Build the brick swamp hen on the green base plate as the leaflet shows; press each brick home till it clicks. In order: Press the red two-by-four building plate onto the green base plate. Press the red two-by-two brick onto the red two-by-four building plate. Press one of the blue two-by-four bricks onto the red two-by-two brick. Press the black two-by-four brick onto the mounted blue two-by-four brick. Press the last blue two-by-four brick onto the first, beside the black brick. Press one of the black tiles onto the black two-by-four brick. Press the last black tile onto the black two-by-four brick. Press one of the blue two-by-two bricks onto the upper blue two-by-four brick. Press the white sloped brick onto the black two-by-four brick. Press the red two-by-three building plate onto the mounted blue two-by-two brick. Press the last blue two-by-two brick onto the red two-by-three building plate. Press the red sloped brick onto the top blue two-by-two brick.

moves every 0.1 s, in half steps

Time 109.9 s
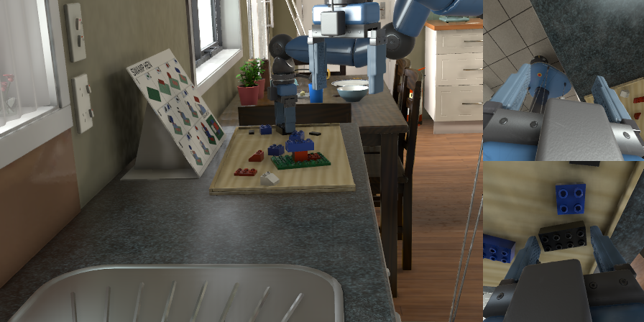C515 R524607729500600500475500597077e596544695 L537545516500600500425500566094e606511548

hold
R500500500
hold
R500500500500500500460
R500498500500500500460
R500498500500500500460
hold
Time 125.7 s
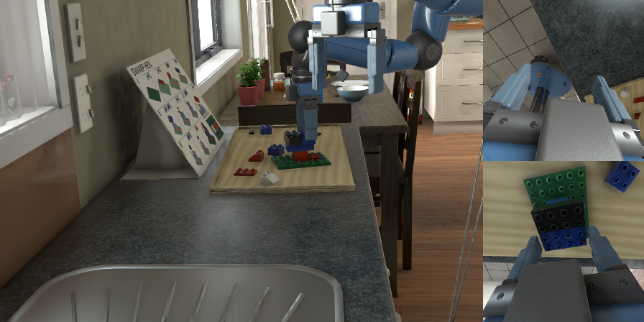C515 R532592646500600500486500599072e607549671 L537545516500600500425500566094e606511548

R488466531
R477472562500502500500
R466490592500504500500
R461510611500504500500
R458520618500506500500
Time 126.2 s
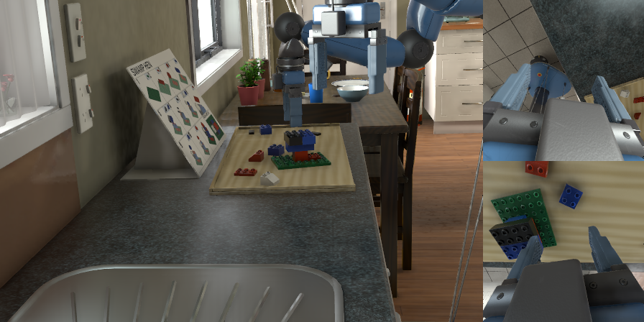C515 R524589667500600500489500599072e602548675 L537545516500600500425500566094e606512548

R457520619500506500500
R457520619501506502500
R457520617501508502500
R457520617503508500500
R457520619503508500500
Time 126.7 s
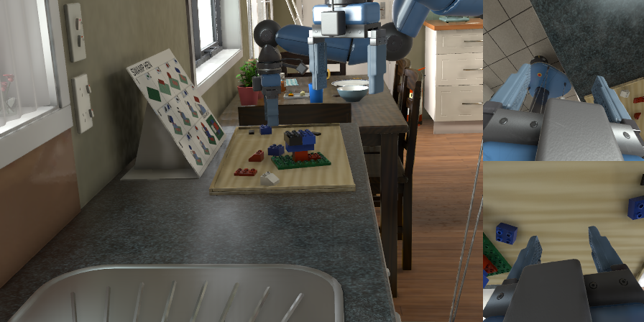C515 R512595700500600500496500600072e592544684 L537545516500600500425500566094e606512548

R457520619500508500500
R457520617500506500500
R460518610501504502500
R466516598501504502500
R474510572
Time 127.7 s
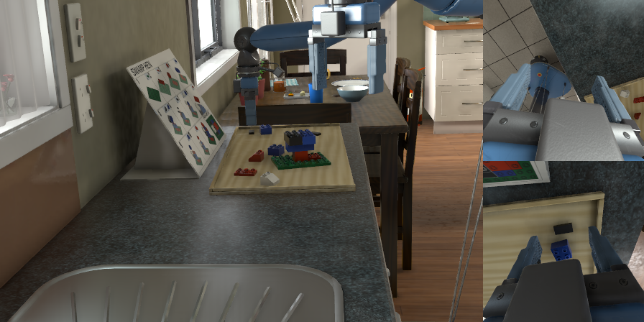C515 R499600733500600500501500600072e572528702 L537545516500600500425500566094e606512548

R500500500
hold
R500506500500500500473
R500514500
R500522500
R500528500
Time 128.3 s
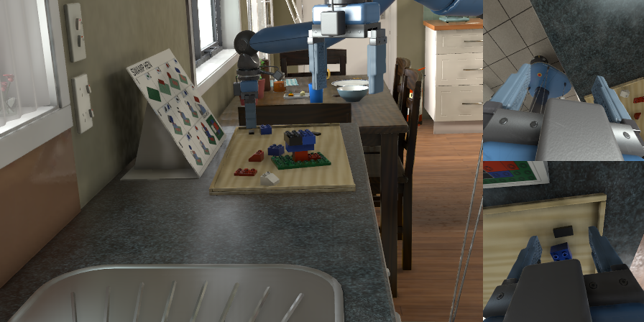C515 R499603733500600500501500600070e571527703 L537545516500600500425500566094e606511548

R500526500
R500518500
R500508500
R500506500
hold
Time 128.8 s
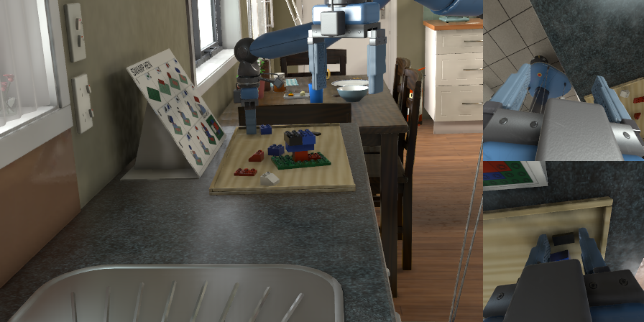C515 R499608733500600500501500600045e569525703 L537545516500600500425500566094e606511548

hold
hold
R502500499500500500460
R502500499500500500460
R500500500500500500460
hold
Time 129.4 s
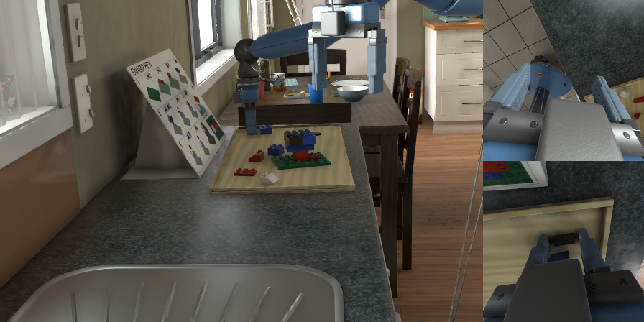C515 R499608733500600500501500600043e569525703 L537545516500600500425500566094e606511548

hold
R503498500500500500465
hold
hold
R500500500
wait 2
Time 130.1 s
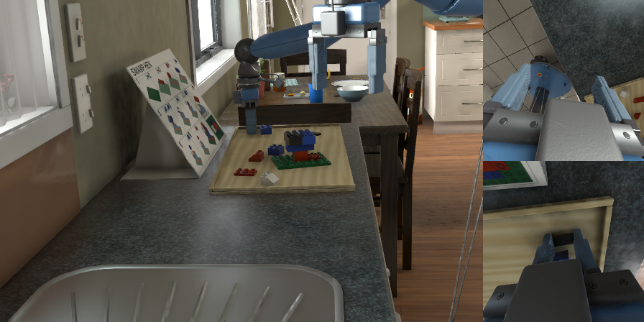C515 R499608733500600500501500600031e570525703 L537545516500600500425500566094e606511548

hold
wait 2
R500486497
R503472490
R509464466500508500500
R517464440500520500500
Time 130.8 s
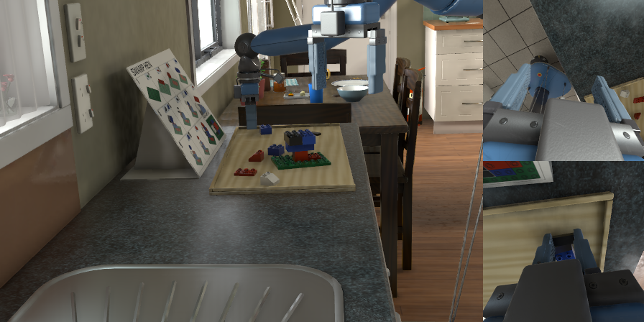C515 R500603730500600500504500600031e573529700 L537545516500600500425500566094e606511548

R526470414500534500500
R531474395498546501500
R532478386498556501500
R532480386499562498500
R531482387499568498500
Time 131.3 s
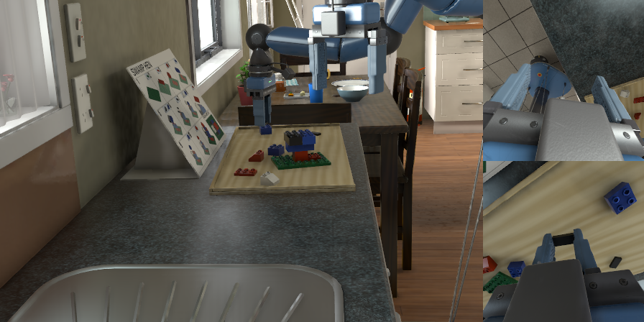C515 R508596702500600501546500589031e587541687 L537545516500600500425500566094e606511548

R531482387497570500500
R531480387497570500500
R532480386499568498500
R532480386500564500500
R530480390498558501500
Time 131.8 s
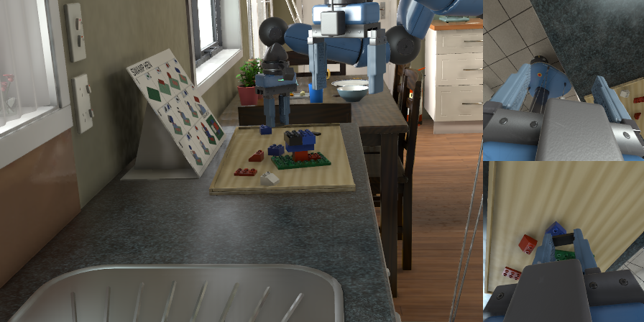C515 R516591675500600501587500548031e596546676 L537545516500600500425500566094e606511548

R528482400497548500500
R524486412497536500500
R518492437499524498500
R510496460500512500500
R504500479
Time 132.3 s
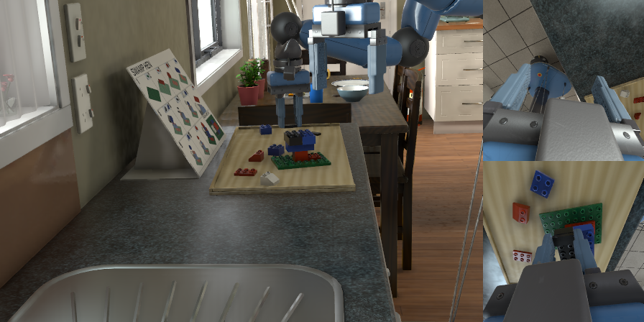C515 R523588651500600500599500515031e599546670 L537545516500600500425500566094e606511548

R502504493498502501500
hold
hold
hold
R500502503
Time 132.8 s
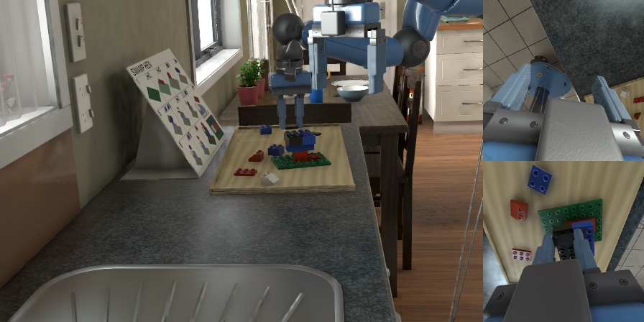C515 R523588650499600500599501514031e599546670 L537545516500600500425500566094e606511548

R500506503
R500508503
R500506500
R500504500
R500506500
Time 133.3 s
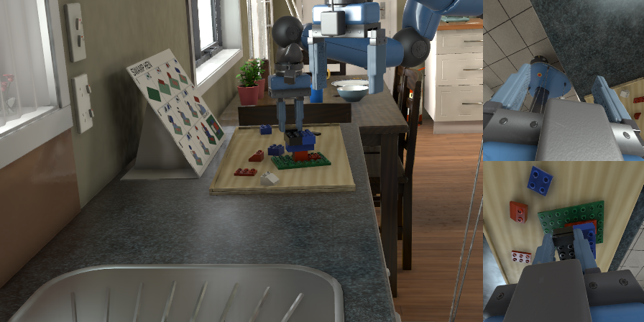C515 R523590650499600500599501514031e599546671 L537545516500600500425500566094e606511548

R500506500
R500508500
hold
hold
R500504500
R500500500
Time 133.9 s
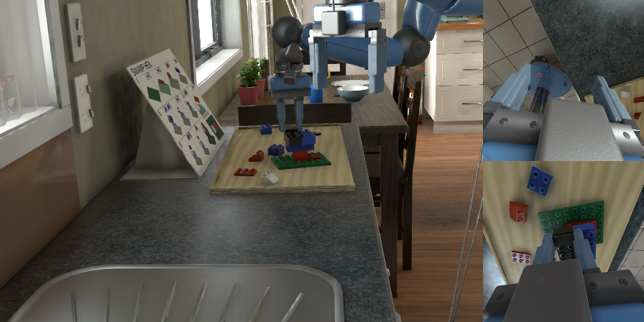C515 R523590650500600500599500514031e599546670 L538545516500600500425500566094e606512548

R500500500500500500500
hold
hold
R500500500500500500510
R500500500500500500509
hold
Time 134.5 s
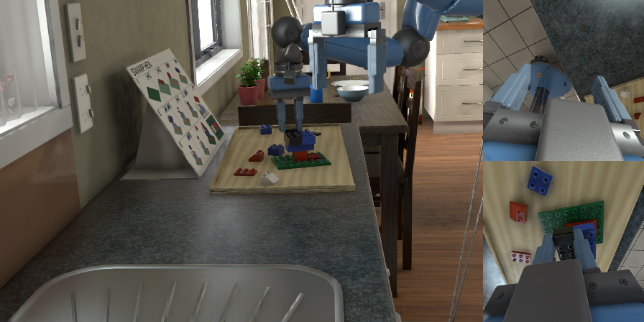C515 R523590650500600500599500514031e599546670 L537545516500600500425500566094e606511548

hold
hold
hold
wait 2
R503492500
R500484500
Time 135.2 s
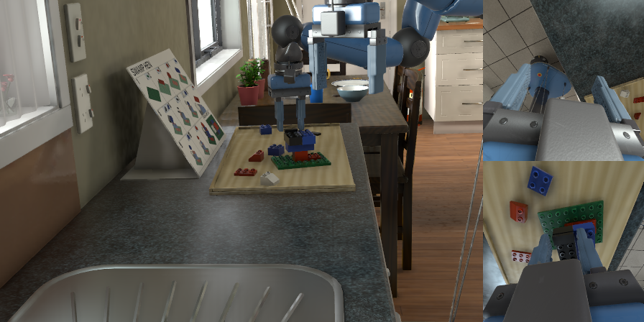C515 R523589650500600500599500514040e599546670 L537545516500600500425500566094e606511548

R483484498
R468490494
R471500494
R482506496
R492508499
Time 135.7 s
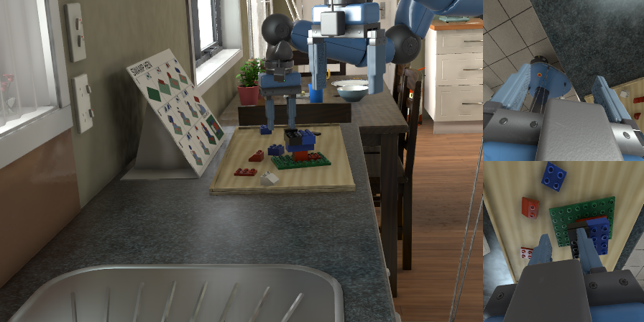C515 R517588649500600500599500514040e594544669 L537545516500600500425500566094e606512548

R497510500
R500510500
R501512502
hold
hold
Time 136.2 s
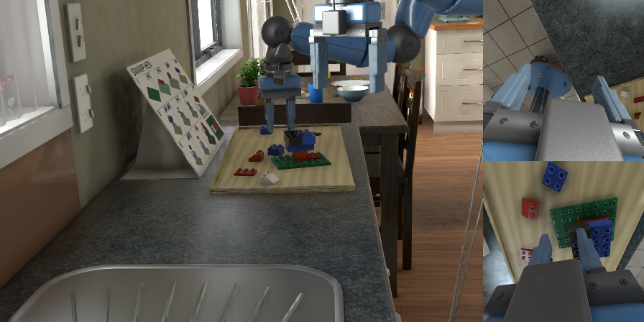C515 R517590649500600500599500514040e593544669 L538545516500600500425500566094e606511548

R502506499
R502502499
hold
hold
hold
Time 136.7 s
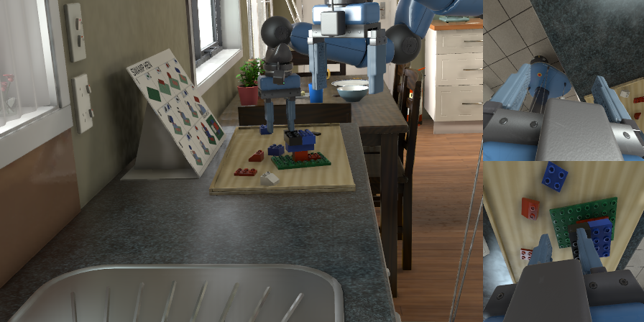C515 R517590649500600500599500514040e593544669 L537545516500600500425500566094e606512548

R504494509500500500490
R510488520
R518492541500494500500
R527502562500488500500
R535510584500482500500
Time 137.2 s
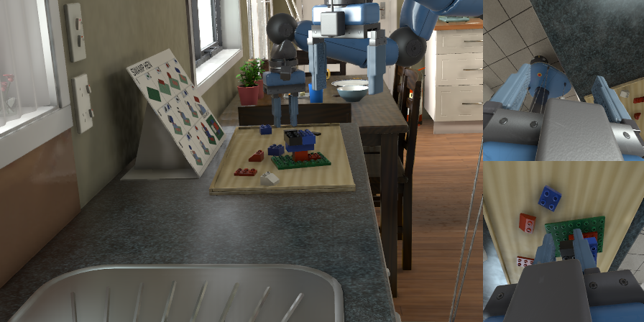C515 R520589658500600500598500518030e598546672 L537545516500600500425500566094e606511548

R542518596500474500500
R544520602500470500500
R542520603502468499500
R542522603503466500500
R543522605503464500500
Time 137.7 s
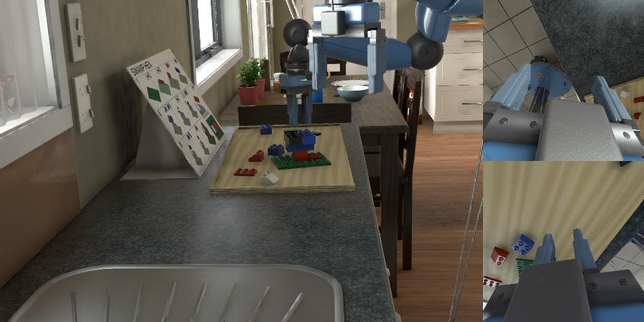C515 R531594685500600500589500545030e610550680 L537545516500600500425500566094e606511548

R545522604502466499500
R544520602500470500500
R539518593500474500500
R533516581502480499500
R523512558503488500500
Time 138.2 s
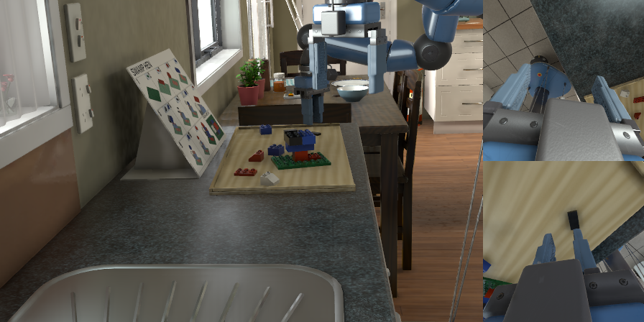C515 R543600713500600499574501568030e616551683 L538545516500600500425500566094e606511548

R515508536503494500500
R506504518502496499500
R502500506
hold
hold
R500508500
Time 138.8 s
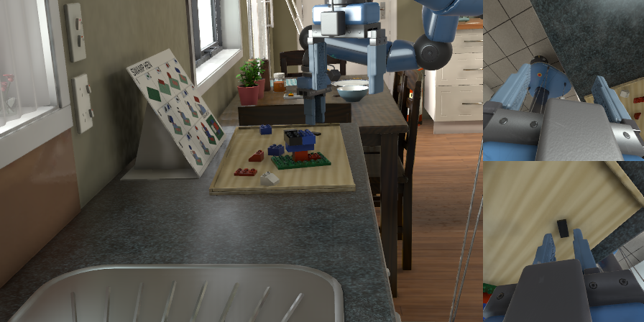C515 R544600717500600500572500569030e617551684 L537545516500600500425500566094e606511548

R500520500
R500528500
R500528500
R500520500
R500512500
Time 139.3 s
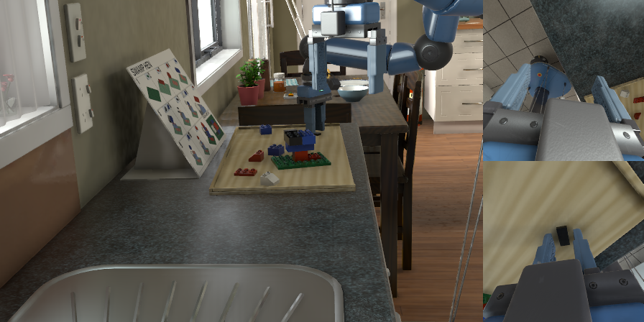C515 R544607717500600500572500569030e617551684 L537545516500600500425500566094e606511548

R500508500
hold
hold
R500500500
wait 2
R501500502500500500470
hold
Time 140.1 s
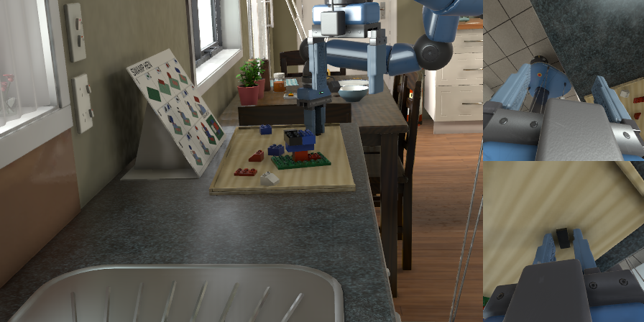C515 R544608717500600500572500569030e617551684 L537545516500600500425500566094e606511548

hold
hold
hold
hold
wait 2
R499484496
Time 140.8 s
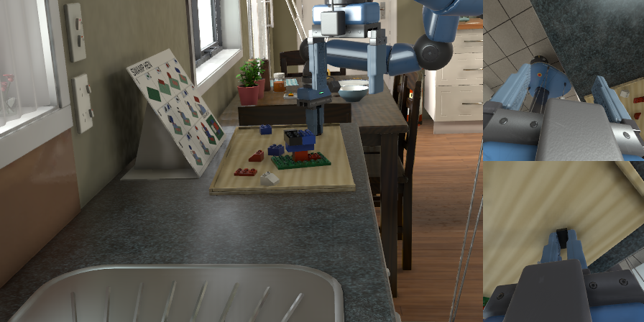C515 R544608717500600500572500569015e617551684 L537545516500600500425500566094e606511548

R498468487
R489460458500492500500
R482458429500482500500
R474460402500470500500
R471466387500462500500
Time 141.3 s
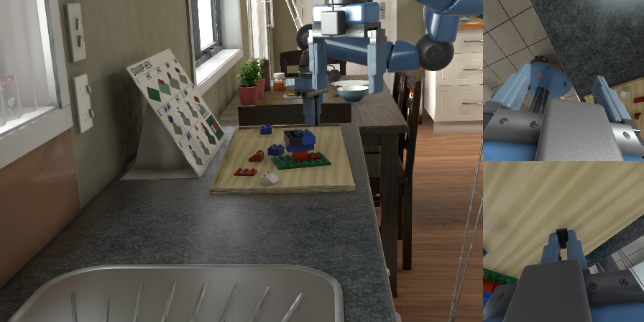C515 R540598702500600501562500578015e617551682 L537545516500600500425500566094e606511548

R469470381497454500500
R469470381497450500500
R469470381498448501500
R469470381500448500500
R468472379499450498500
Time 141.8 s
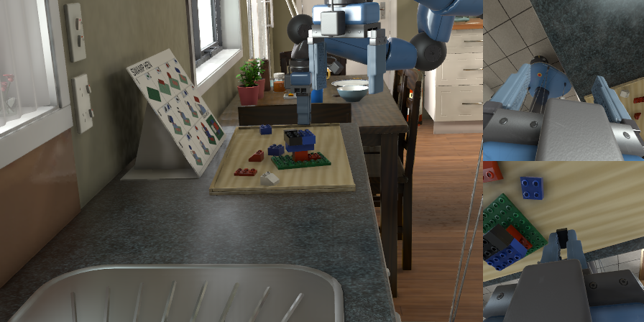C515 R532590670500600501521499598015e610550677 L537545516500600500425500566094e606511548

R468478379497452500500
R471486387497460500500
R474494398500470500500
R479500426500480500500
R488502454498490501500
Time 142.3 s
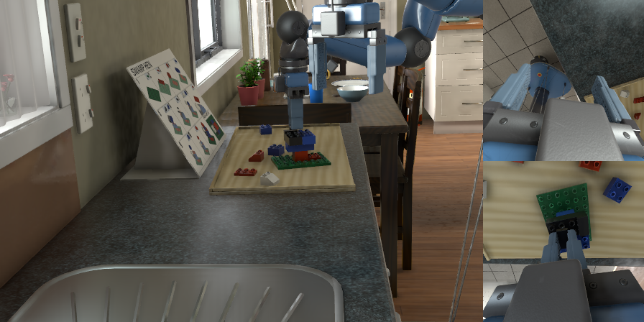C515 R525587641500600501488499599015e599546667 L537545516500600500425500566094e606512548

R494504479498496501500
R498504494
R500504500
hold
R501500502
